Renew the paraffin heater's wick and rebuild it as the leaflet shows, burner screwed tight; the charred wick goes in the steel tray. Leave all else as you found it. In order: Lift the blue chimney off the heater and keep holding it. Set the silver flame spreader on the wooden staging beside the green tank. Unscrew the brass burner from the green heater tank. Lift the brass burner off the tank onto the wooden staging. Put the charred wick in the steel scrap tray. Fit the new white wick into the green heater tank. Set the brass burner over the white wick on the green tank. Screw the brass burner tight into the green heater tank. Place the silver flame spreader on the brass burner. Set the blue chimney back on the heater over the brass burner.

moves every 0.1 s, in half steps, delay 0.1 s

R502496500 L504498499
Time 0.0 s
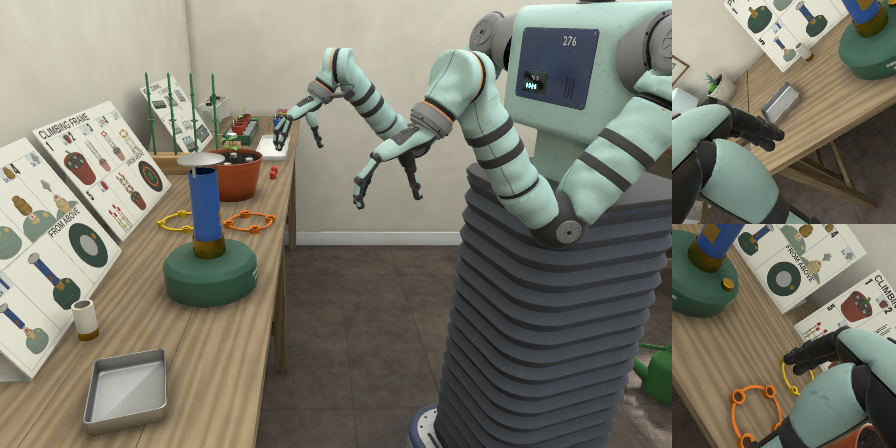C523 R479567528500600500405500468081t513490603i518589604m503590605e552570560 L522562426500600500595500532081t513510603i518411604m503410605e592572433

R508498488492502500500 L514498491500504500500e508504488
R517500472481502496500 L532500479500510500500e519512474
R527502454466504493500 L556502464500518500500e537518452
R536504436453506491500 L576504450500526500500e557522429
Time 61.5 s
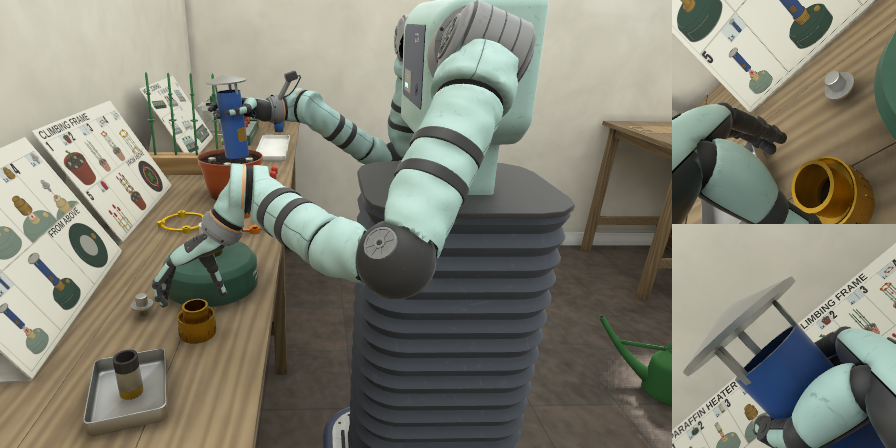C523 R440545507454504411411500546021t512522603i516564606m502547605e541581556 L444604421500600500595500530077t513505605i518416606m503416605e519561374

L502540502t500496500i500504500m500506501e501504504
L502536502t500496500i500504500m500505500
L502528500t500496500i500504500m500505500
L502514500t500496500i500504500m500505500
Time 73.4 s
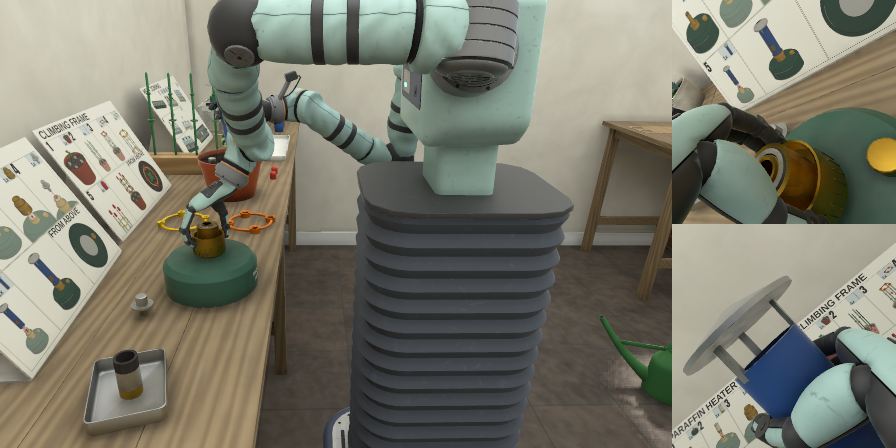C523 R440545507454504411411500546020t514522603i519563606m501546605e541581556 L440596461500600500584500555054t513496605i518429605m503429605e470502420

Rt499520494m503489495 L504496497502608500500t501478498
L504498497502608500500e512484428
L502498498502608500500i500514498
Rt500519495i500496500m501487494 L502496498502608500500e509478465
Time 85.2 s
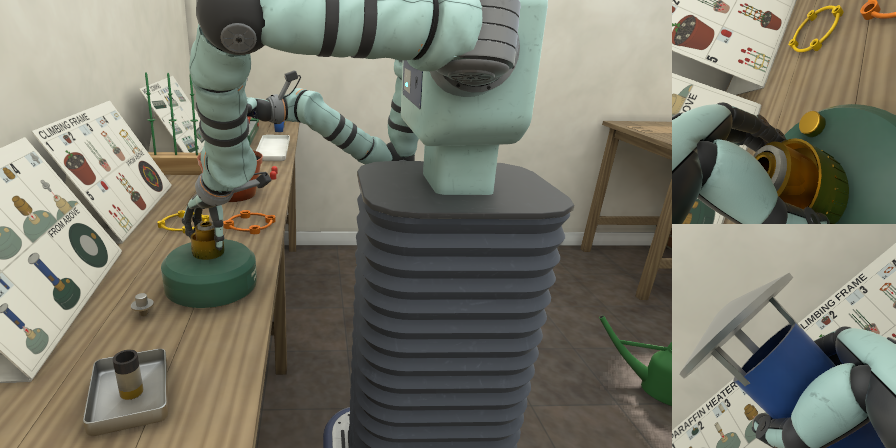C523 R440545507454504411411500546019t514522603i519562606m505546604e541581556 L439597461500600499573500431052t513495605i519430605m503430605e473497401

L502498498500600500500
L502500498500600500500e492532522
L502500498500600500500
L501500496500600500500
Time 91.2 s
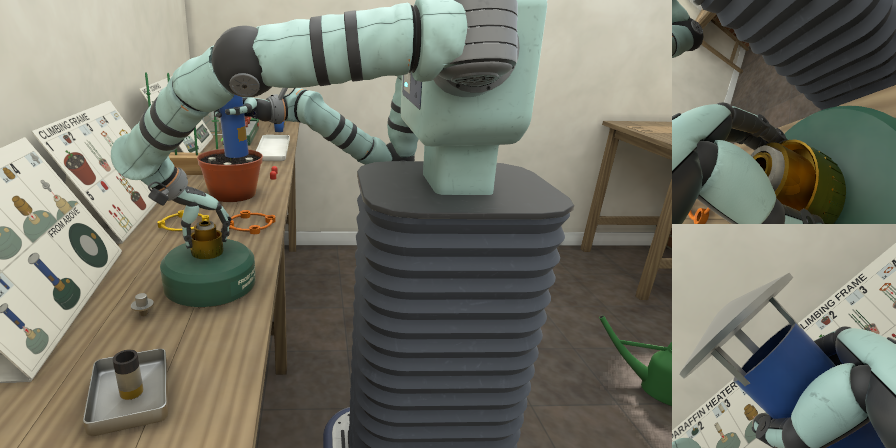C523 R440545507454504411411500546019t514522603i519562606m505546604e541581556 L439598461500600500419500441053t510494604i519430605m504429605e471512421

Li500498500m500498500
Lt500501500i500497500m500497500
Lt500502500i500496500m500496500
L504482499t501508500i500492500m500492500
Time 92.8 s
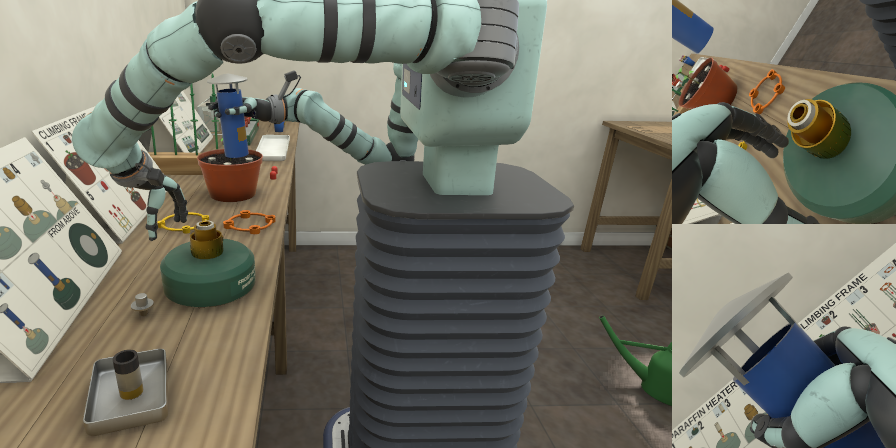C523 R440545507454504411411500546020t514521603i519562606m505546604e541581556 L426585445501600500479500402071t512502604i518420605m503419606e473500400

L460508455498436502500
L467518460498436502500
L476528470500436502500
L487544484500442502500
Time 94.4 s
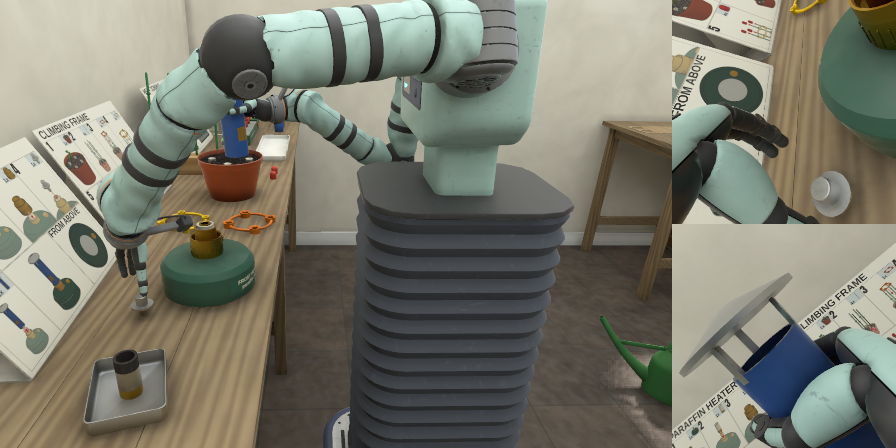C523 R440545507454504411411500546020t514521603i519562606m505546604e541581556 L415605434501600500561499421071t512502604i518420605m503419606e475509394

L504500499t500499500
L504516499t500493500i500506500m500505499
L504532501500500502500t500488500i500512500m500511500
L504538501t500488500i500511500m500512500
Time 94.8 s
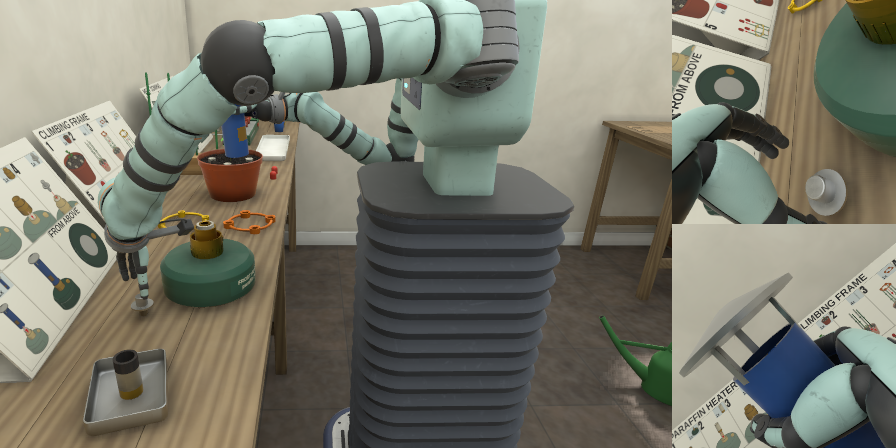C523 R440544507454504411411500546020t514521603i519562606m505546604e541581556 L415608434501600500561499421063t512498604i518423605m503422605e475511394

L504534501t500488500i500511500m500512500
L504518501t500489500i500512500m500512500
L502504500t500490500i500512500m500512500
Lt500490500i500513500m500512500
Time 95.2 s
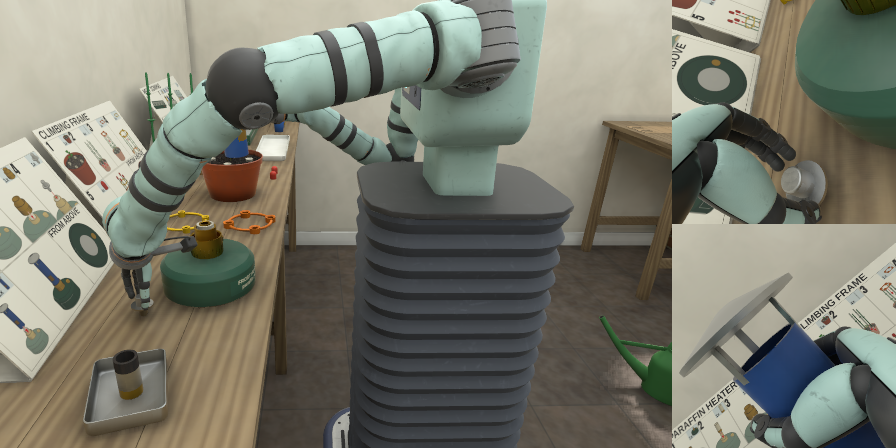C523 R440545507454504411411500546020t514521603i519562606m505546604e541581556 L416614434500600500561500421034t512484605i518438606m504438606e475518395

Lt500490500i500506500m500511500
Lt500491500i500506500m500506500
Lt500496500i500504500m500504500
Lt501496498i500507498m500502499
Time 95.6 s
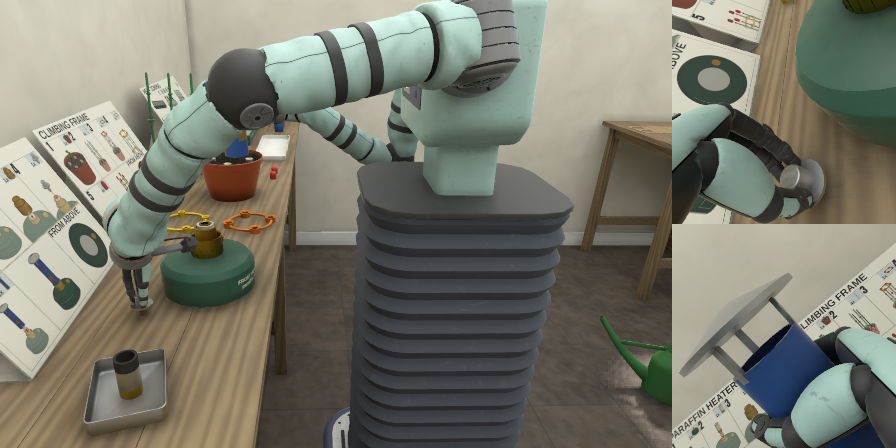C523 R440544507454504411411500546020t514521603i519562606m505546604e541581556 L415614434500600500561500421015t512475605i518447606m503449606e475518395

Lt502488496i499511496m500504498
Rt501521494m499489496 Lt502484494i499512495m500504497
Lt502483494m500504498
Lt503482493i499512495
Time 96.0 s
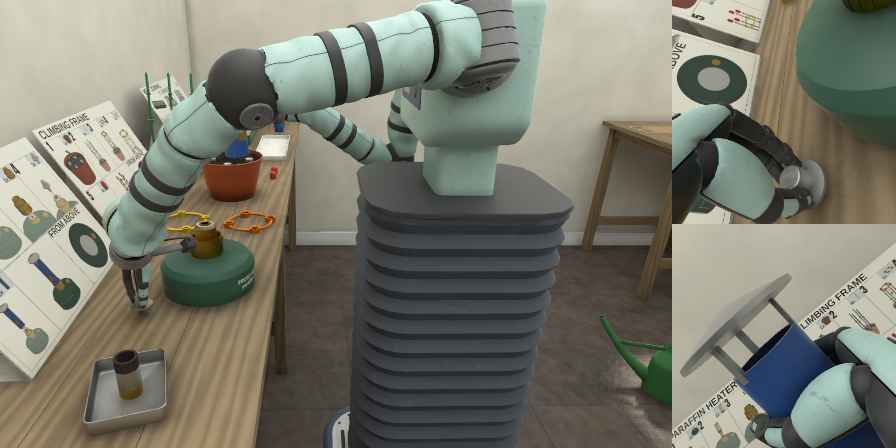C523 R440545507454504411411500546020t514522603i519562606m503546605e541581556 L415614434500600500561500421013t512475604i518449605m503451604e475518395

Rt500520495m501490496 Li499513495
L502492500
L502474500
L502452502500498500500
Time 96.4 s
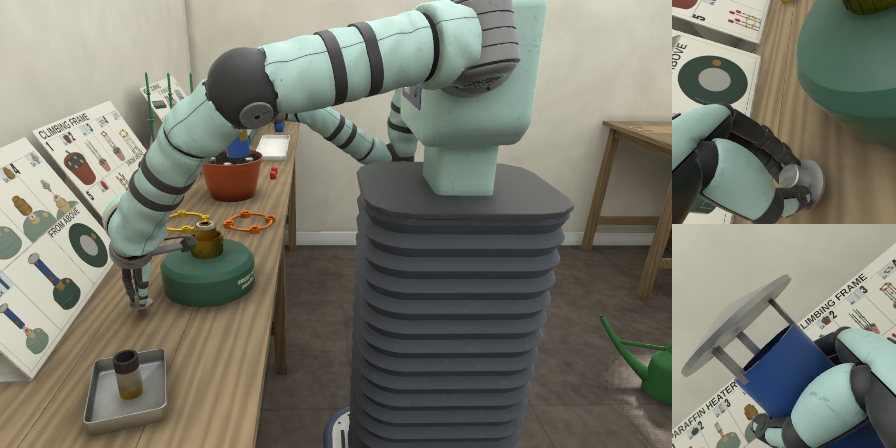C523 R440545507454504411411500546020t514522603i519563606m503546605e541581556 L416613434500600500561500421012t512474604i517448605m503450605e475518395

L502426500502494500500
L505404503502490500500
L515392513502486500500t502484494
L530394529502480500500
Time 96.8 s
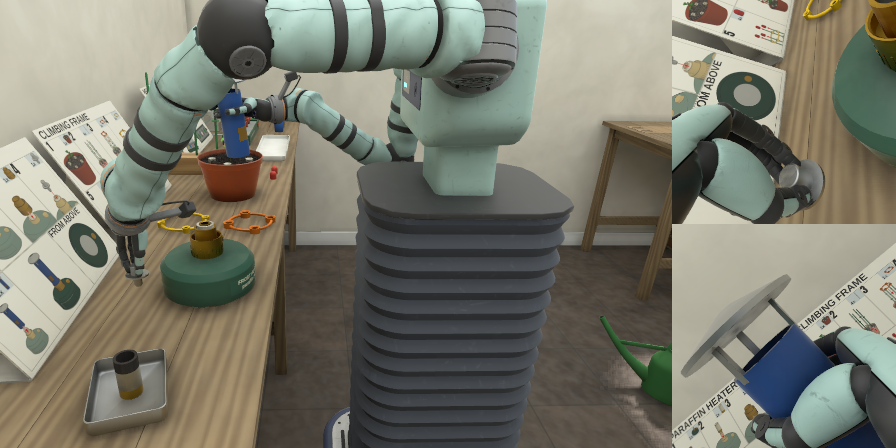C523 R440545507454504411411500546020t514522603i519563606m503546605e541581556 L416596434499600501565501424012t513474604i517448605m503450605e475503392

L549412551502478500500
L565430570502478498500
L573440579502480498500
L573446577502480500500
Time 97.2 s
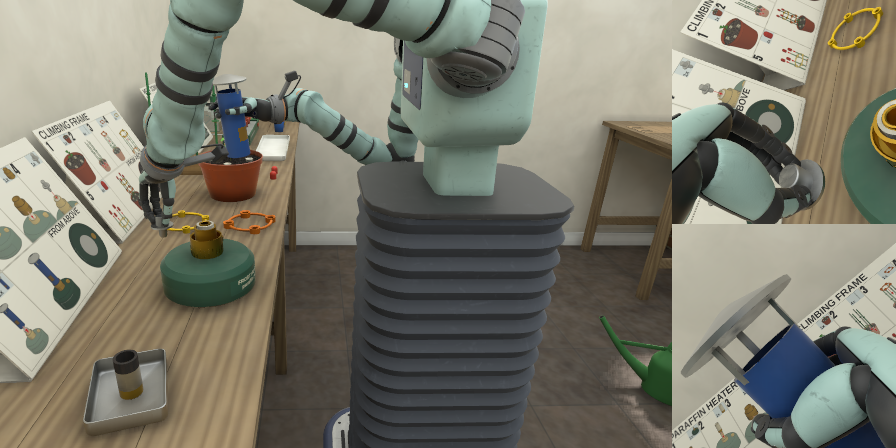C523 R440544507454504411411500546020t514522603i519563606m503546605e541581556 L427579447499600502577502436012t512474603i517448605m503450605e477481396

L565464568502482500500
L554486554502486498500
L531510532e490506533
L511528512
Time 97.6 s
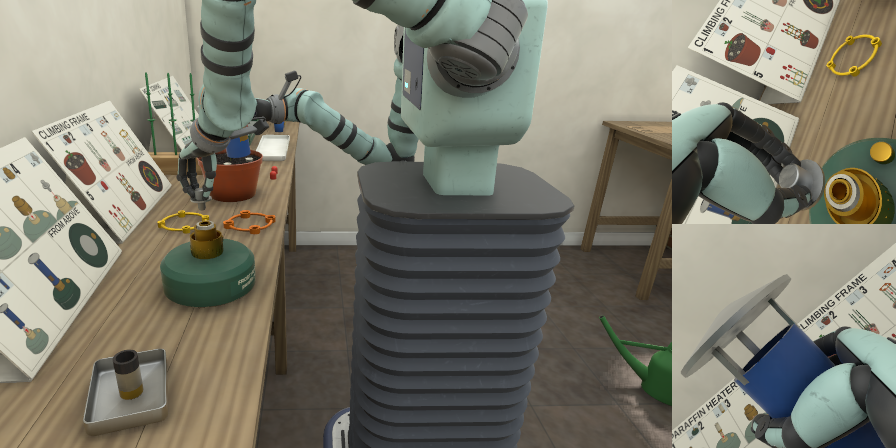C523 R441544507454504411411500546020t514522603i519563606m503546605e541581556 L440573460499600503584502446012t512474603i517448605m503450605e478472404

L502522500500500500500
Rt499520494
hold
Lt501484494i500514494
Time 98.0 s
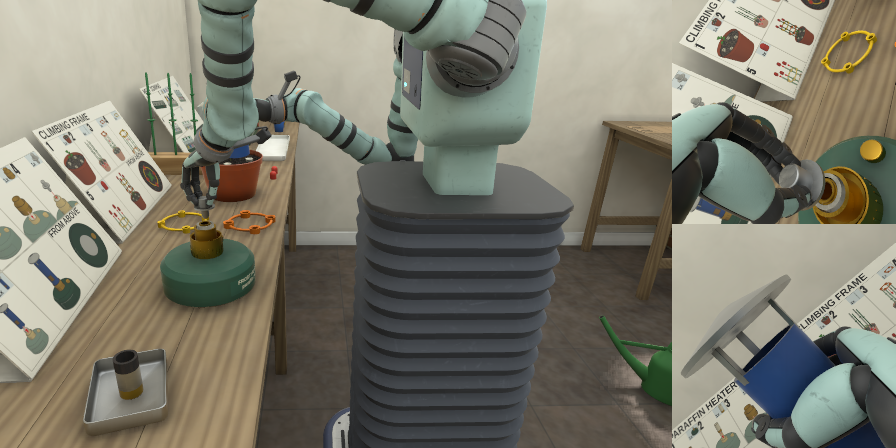C523 R440545507454504411411500546020t513522603i519563606m503546605e541581556 L440577461499600503584502446012t512474603i517448605m503450605e477475406

hold
hold
hold
L502498498
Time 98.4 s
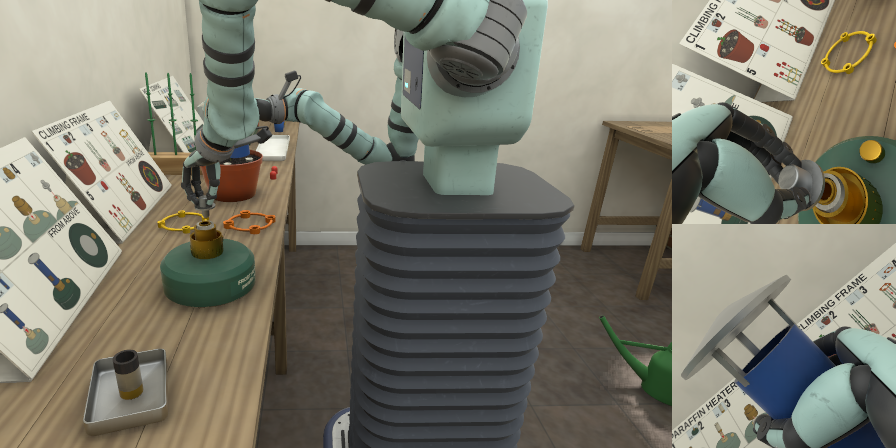C523 R440545507454504411411500546020t513522603i519563606m503546605e541581556 L440577461499600503584502446012t511474603i518449605m503450605e477475406

hold
hold
hold
L500502502
L499508504498500502500
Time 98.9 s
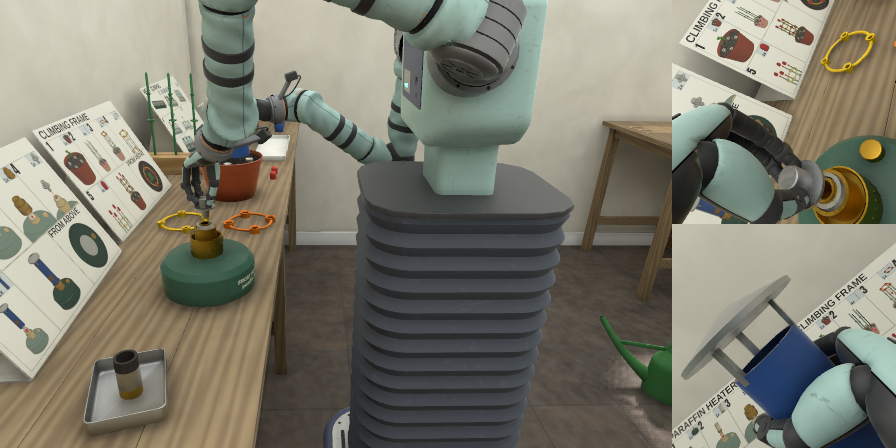C523 R440544507454504411411500546020t512522603i519563606m503546605e541581556 L440577461499600503584502446012t511474603i518449605m503450605e477475406

L499512504
L500516502t504483494i499513495
Rt501519495m501489495 L502520500
L504520499
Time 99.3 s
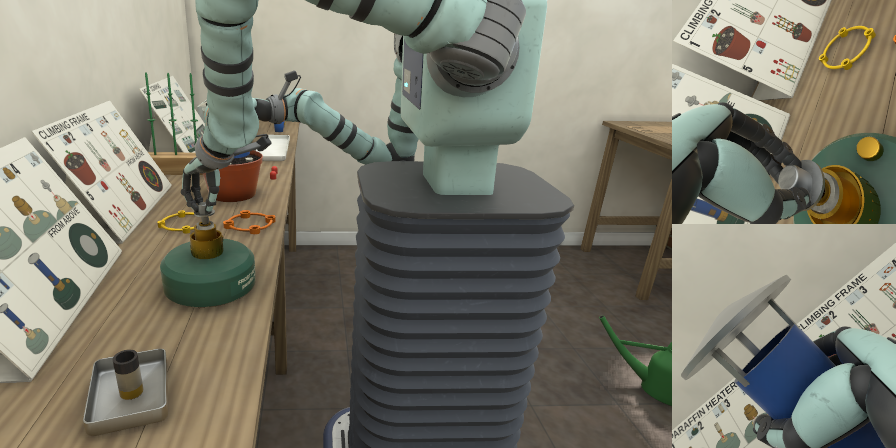C523 R440545507454504411411500546020t513522603i519563606m503546605e541581556 L439581461499600502584502446012t511474603i518449605m503450605e475478407

L504518499
L504514499
hold
hold
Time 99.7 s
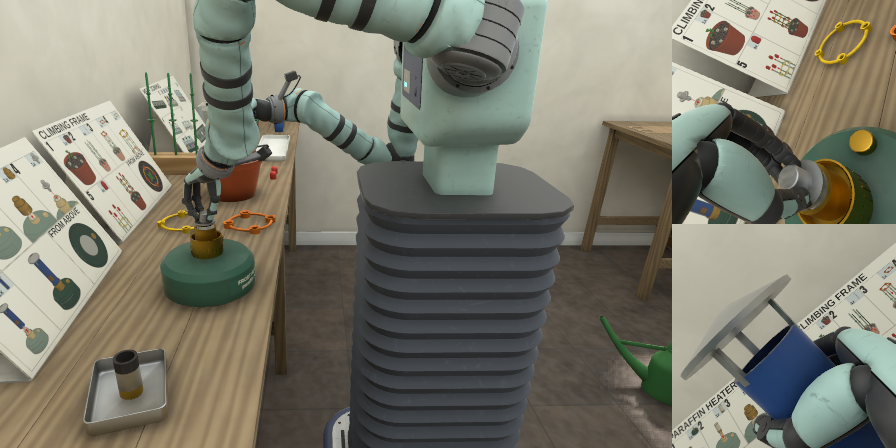C523 R440545507454504411411500546020t513522603i519562606m504546605e541581556 L439585461498600502584503446012t511474603i517449605m503450605e474483406

hold
L502498500500498500500t502492498i500507498m500502499
Lt500501500i500501500m500501500
Li500499500m500499500
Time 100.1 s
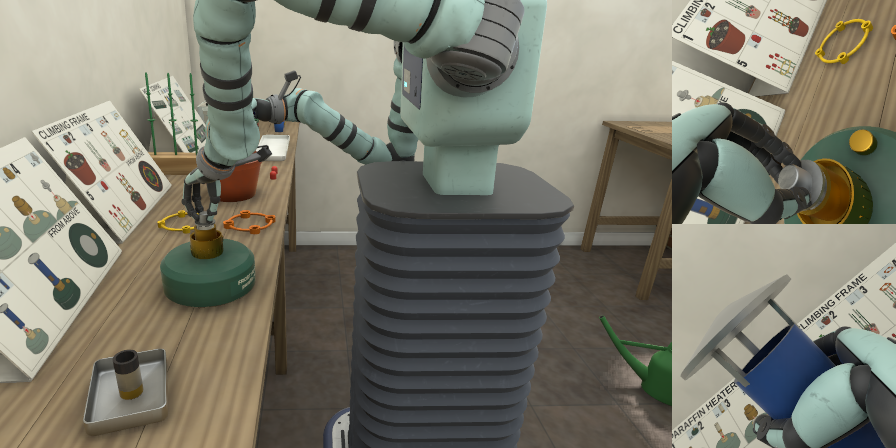C523 R440545507454504411411500546020t513522603i519562606m504546605e541581556 L439585461498600502584503447013t511475603i518448605m503450605e474483406

R501496496500498500500 L504494499t500501500i500498500m500498500
R501498477498490502500t502520495i499495500m500489495 L504474499t500501500i500498500m500497500
R501500455498480502500 L503452495t500503500i500498500m500497500
R500500429496468501500 L516436476500498500500t501509500i500492500m500490500e524438489
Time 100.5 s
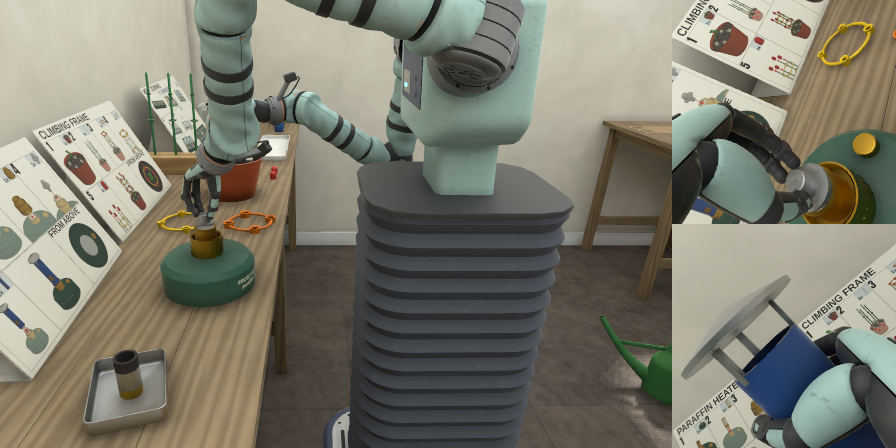C523 R440545503459503409409500541020t513522603i518563607m502546605e540581557 L439582461498600502585503447017t511476604i518446605m503448605e475481406

R499502406496458501500i500493499m502491497 L529432453500492500500t501514501i500486500m500485500
R500502390496452503500 L546446425500486498500t501513501i500486500m500485500
R500502380495448503500 L558464403499482496500e550478396
R501504377495446503500t501520495i500495500m502489495 L562472393499480496500e562502373
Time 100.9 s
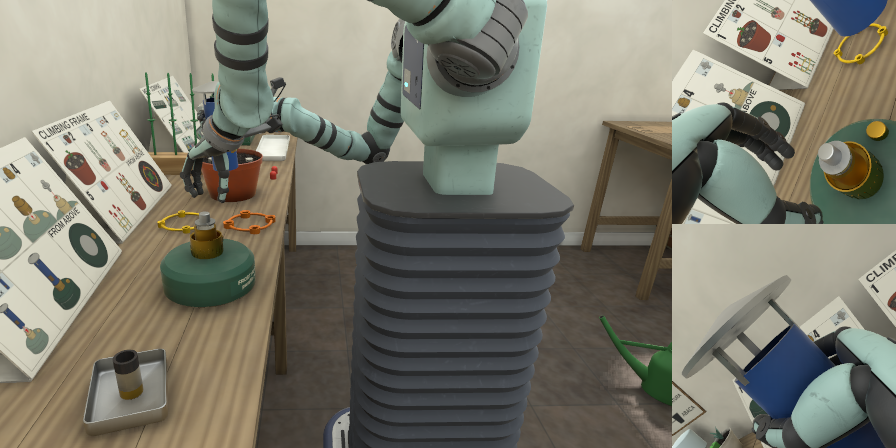C523 R441546482490499401401499510020t513522603i518562606m503546605e525576563 L447570449498600502588502453045t512490605i518432605m503432605e482468398

R504504379495446503500 L562476395498480498500t501501500e575514368
R500510410498460500500e320322539 L554480415498484498500e573518395
R490518451502478500500m500488495e361334508 L540484437498488498500e564516424
R493518467500482500500e407382474 L534484448498490498500e561514439
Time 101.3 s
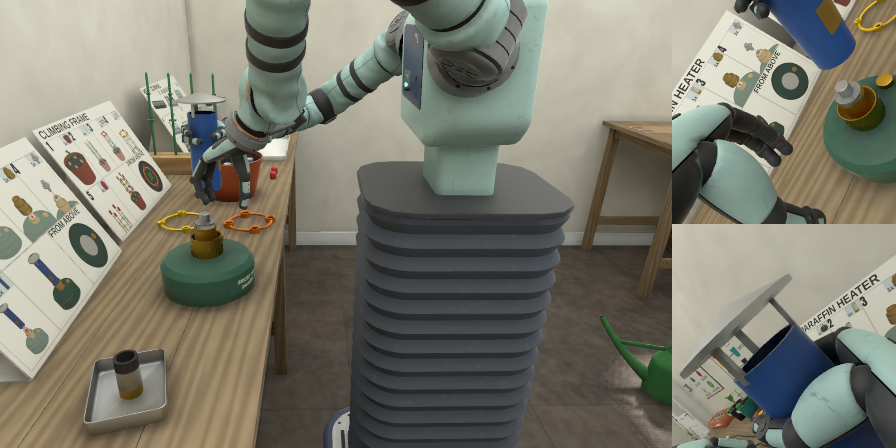C523 R442548459523495403403498477020t513521603i519562606m505546605e492551571 L458565429499600502594502465050t513492605i518430605m503430605e497470371

R499520474500484502500m499487494e445436462 L534484454498492498500e559514447
R503528487 L530486459500492498500e556516456
R505526497 L521490471500494498500e541512469
R502514502 L512496487
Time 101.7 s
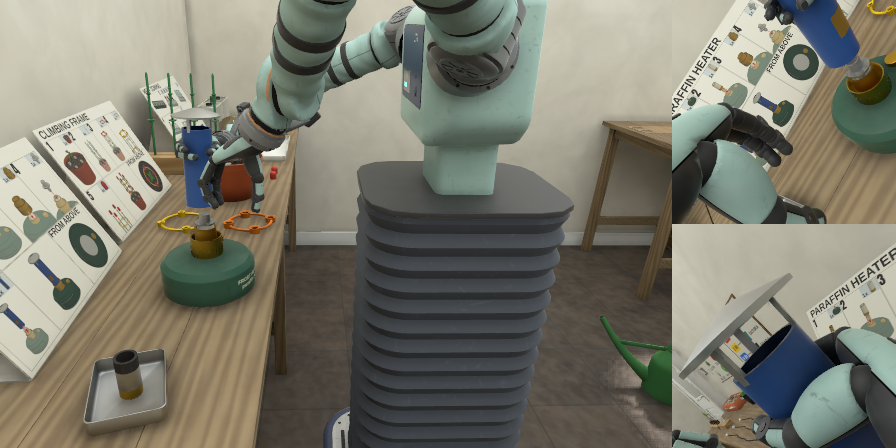C523 R441554454531495405405497469020t513521603i519562606m506546605e479536565 L464563419500600501596501471050t513492605i518430605m503430605e511474359

hold
hold
R502496502
hold
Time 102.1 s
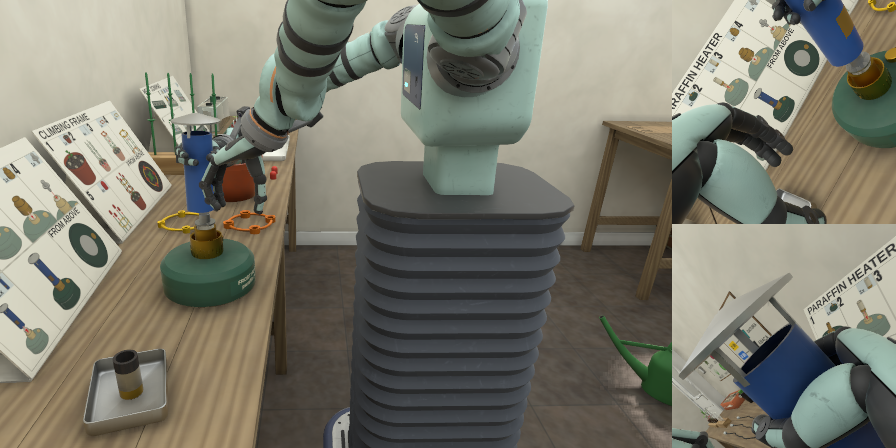C523 R441556454531495405405497469020t513521603i519562606m506546605e479536565 L465563418500600501596500471050t513492605i518430605m503430605e513475357

hold
R505494503
R505494503
hold
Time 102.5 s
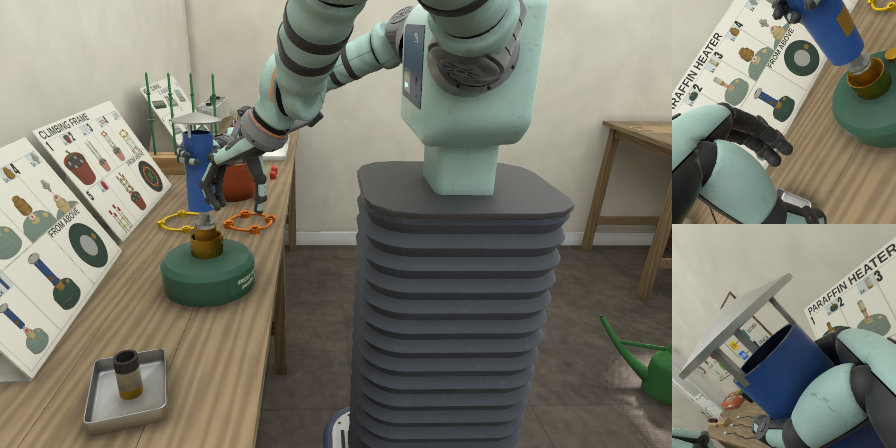C523 R442555454531495405405497469020t513521603i519562606m506546605e479536565 L465563418500600501596500471050t513492605i518430605m503430605e513475357

hold
R502500502502498500500t502521495
R502504502504498499500
R500504500506500499500
R500506500505500497500
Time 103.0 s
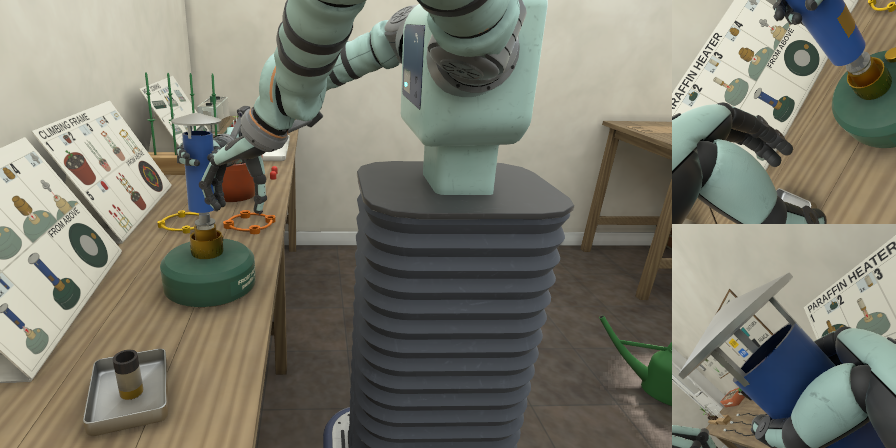C523 R442556454532496405405498468020t514521603i519562606m506546605e479536565 L465563418500600501596500471050t513492605i518430605m503430605e513475357

R502516502
R502526502
R502534502
R504540501
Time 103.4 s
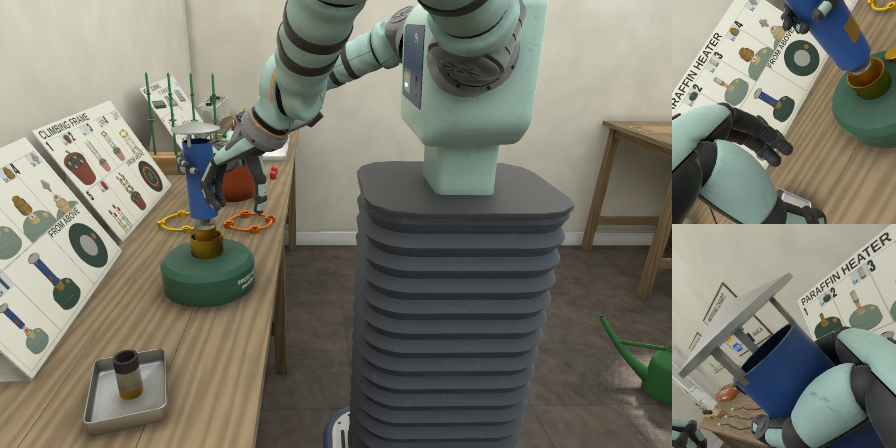C523 R441560454532498405405500468020t514521603i519562606m506546605e478536564 L465563418500600501596500471050t513492605i518430605m503430605e513475357

R502534502
R502526502
R502516502 L502496502
R502508502
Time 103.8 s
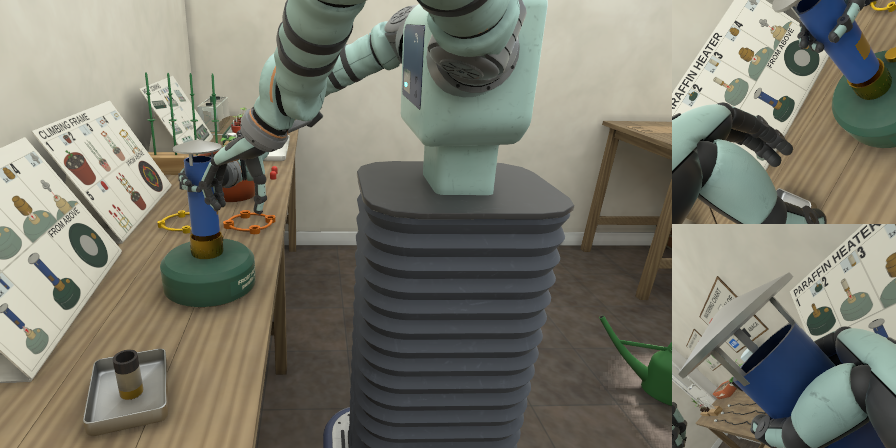C523 R441568454532498405405500468020t514521603i519562606m506546605e479539561 L465563418500600501596500471050t513492605i518430605m503430605e513475357

R504506501
R502508502
R502510502
R502510502
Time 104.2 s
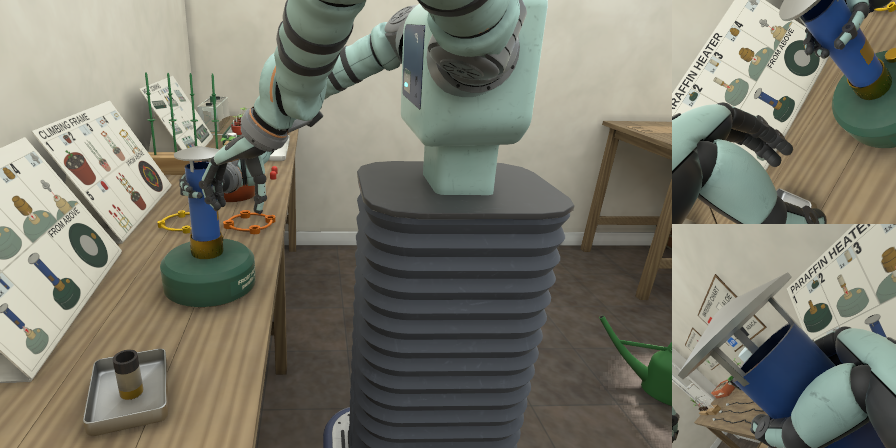C523 R441571454532498405405500468020t514521603i519562606m506546605e479540560 L465563418500600501596500471050t513492605i518430605m503430605e513475357

R502504502t502521494i500496500m499486493
hold
Rm500488495
R504498501502500500500m502492498
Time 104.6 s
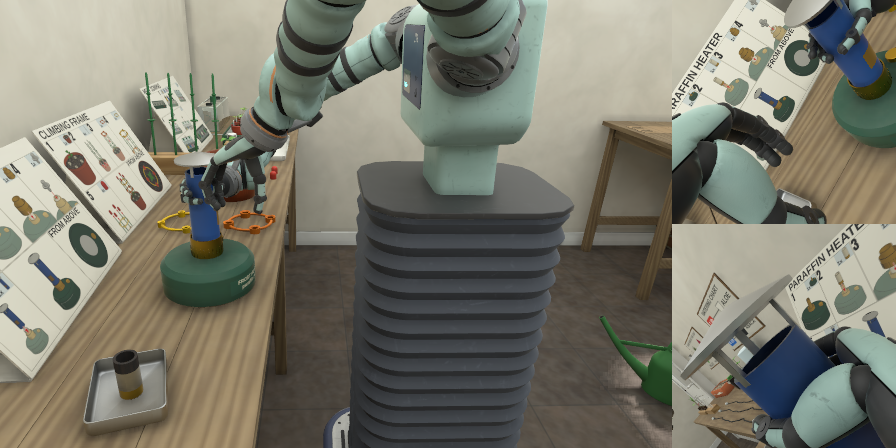C523 R441573454532498405405499468020t513522603i519562607m502545604e479541559 L465563418500600501596500471050t513492605i518430605m503430605e513475357

Rm501491497
Rm500487494
Rt501515497i500496500m500490495
Rt500505499i500499500m499497499
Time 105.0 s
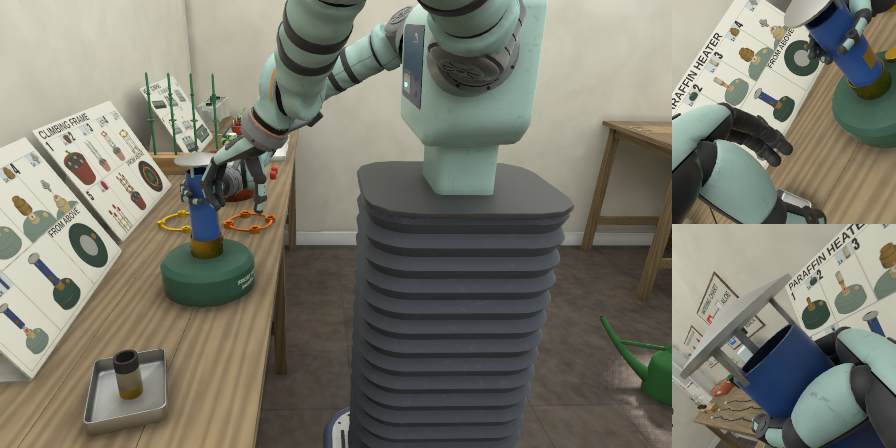C523 R441573454532498405405500468020t514522603i519563607m505546605e479541559 L465563418500600501596500471050t513492605i518430605m503430605e513475357

R500496502t499500500i500501500m498501501
Rt500499500i500501500m500502501
Ri500502500m500502500
Rt501500500i500502500m500502500
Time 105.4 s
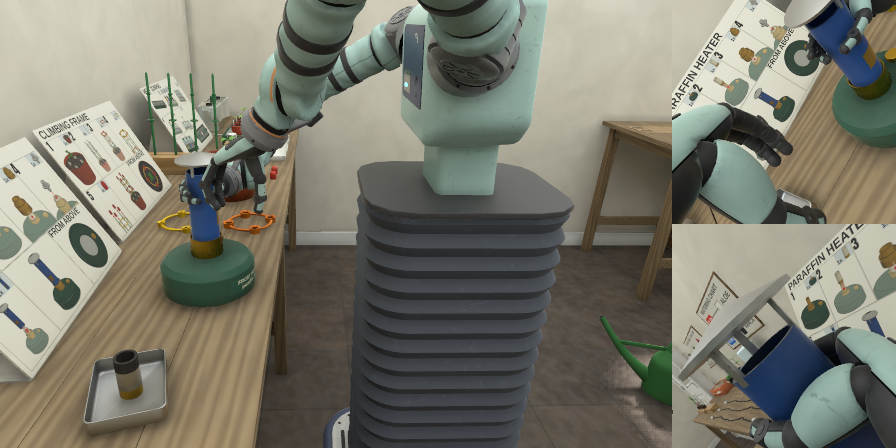C523 R441573454532498405405500468026t513518603i519564607m505548606e479541559 L465563418500600501596500471050t513492605i518430605m503430605e513475357

Rt500496500i500504499m500507499
Rt500488501i499508499m500515499
R502498502t499479501i498512498m499526499
Rt499480501i499513499m499520501
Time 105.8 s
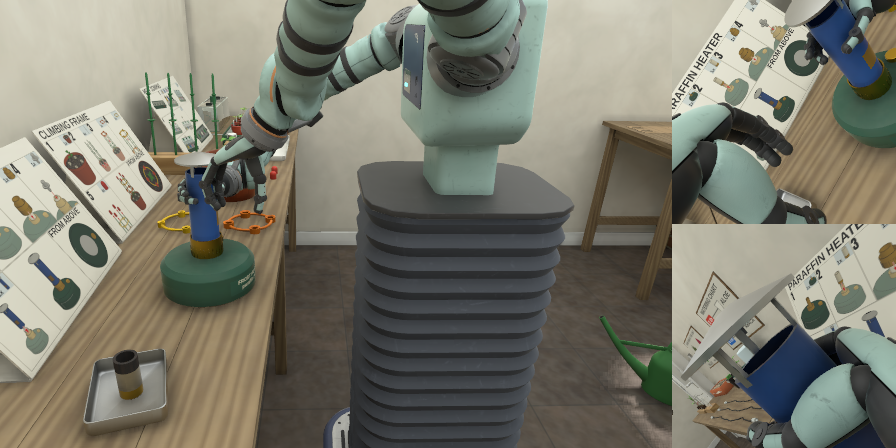C523 R441573454532498405405500468037t514514604i519569606m504556605e479541559 L465563418500600501596500471050t513492605i518430605m503430605e513475357

R501498504t500483499i499510500m499521500
R496496519i500508500m500515499
R492496538i500506500m500510499
R486498560t500499500
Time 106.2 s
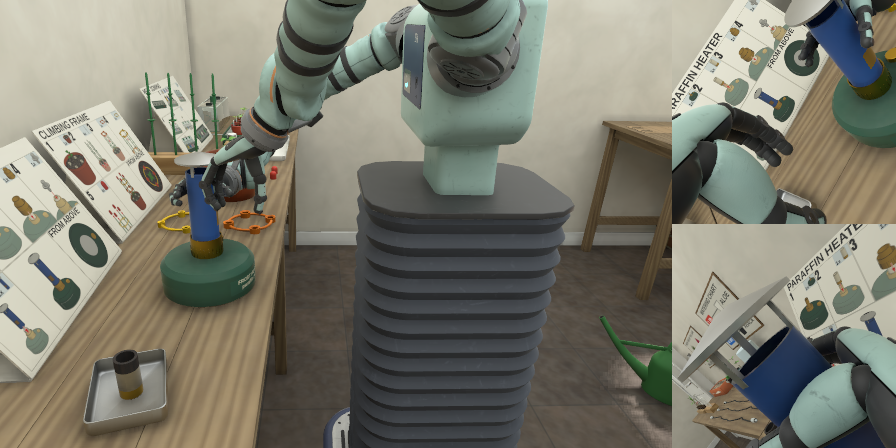C523 R441573456532499405405500468080t513491604i518584605m504583606e479540560 L465563418500600501596500471050t513492605i518430605m503430605e513475357

R477500578t500501500
R474500585
R475498587
R474498583
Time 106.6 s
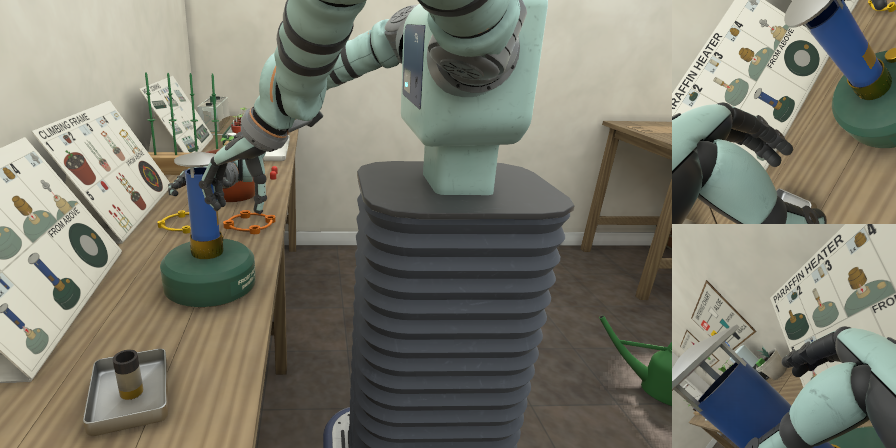C523 R436573471532498405405500468081t513491603i518586605m504587605e479534568 L465563418500600501596500471050t513492605i518430605m503430605e513475357

R477498576
R484498560
R490496541
R494496522
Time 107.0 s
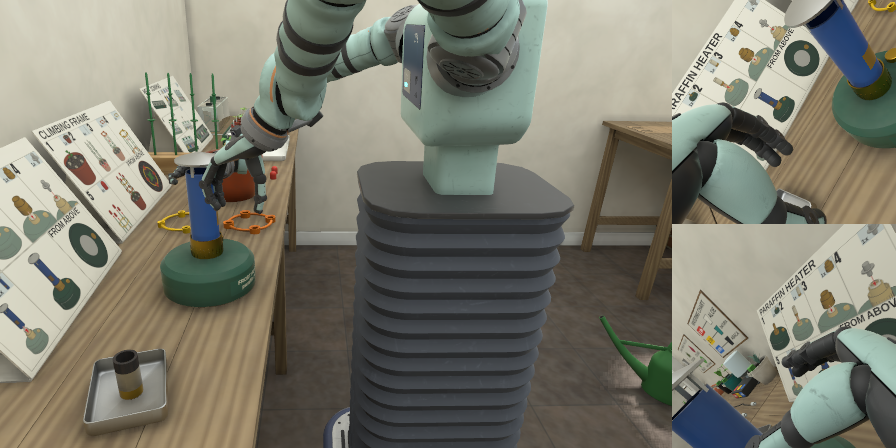C523 R431574487532498405405500468081t513491604i518586605m504587605e480530573 L465563418500600501596500471050t513492605i518430605m503430605e513475357

hold
R502498500
hold
hold
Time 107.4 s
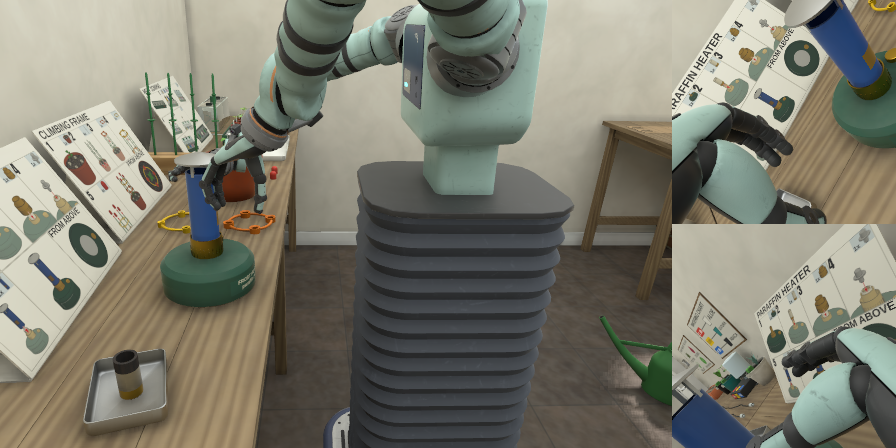C523 R430574490532498405405500468081t513492604i518586605m504587605e480529574 L465563418500600501596500471050t513492605i518430605m503430605e513475357

hold
hold
R500498500
hold
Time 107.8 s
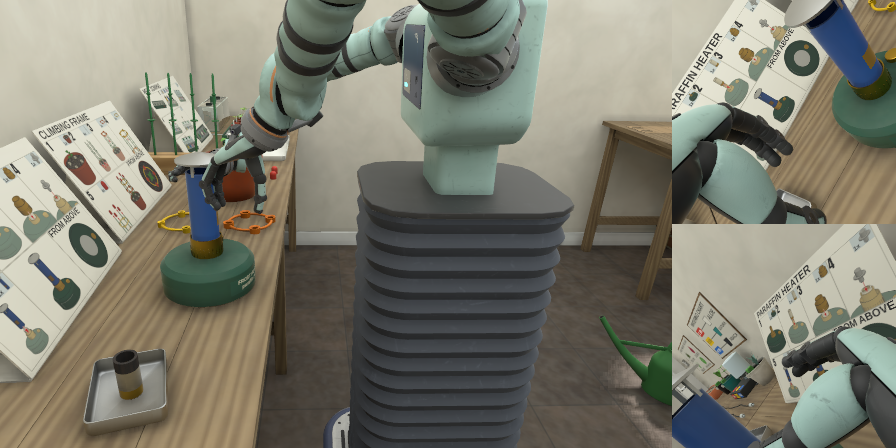C523 R430574490532498405405500468081t513492604i518586605m504587605e480530574 L465563418500600501596500471050t513492605i518430605m503430605e513475357

hold
hold
hold
hold
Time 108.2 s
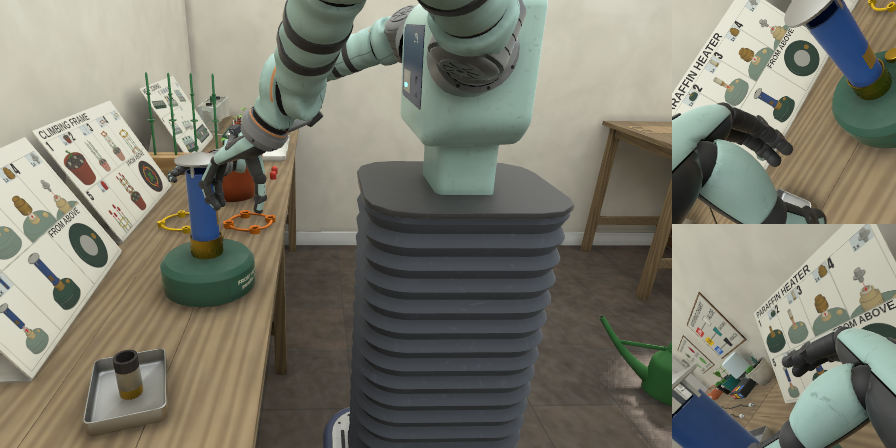C523 R429574490532498405405500468081t513491604i518586605m504587605e480530574 L465563418500600501596500471050t513492605i518430605m503430605e513475357

hold
hold
hold
hold
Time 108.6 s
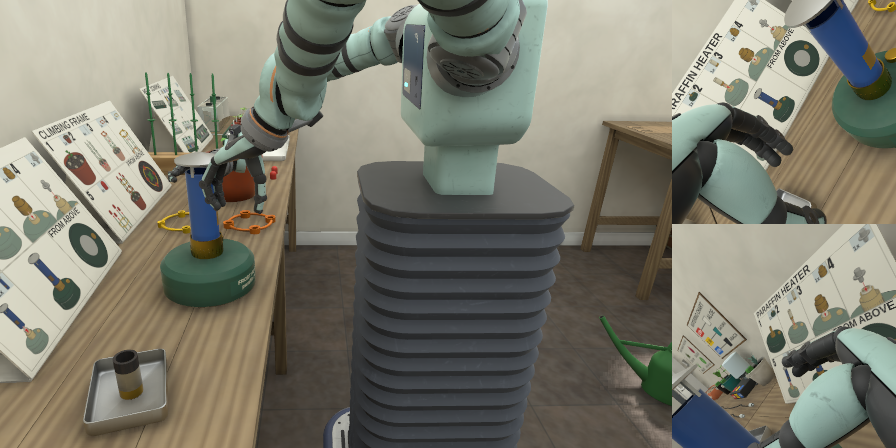C523 R429574490532498405405500468081t513491604i518586605m504587605e480530574 L465563418500600501596500471050t513492605i518430605m503430605e513475357

done
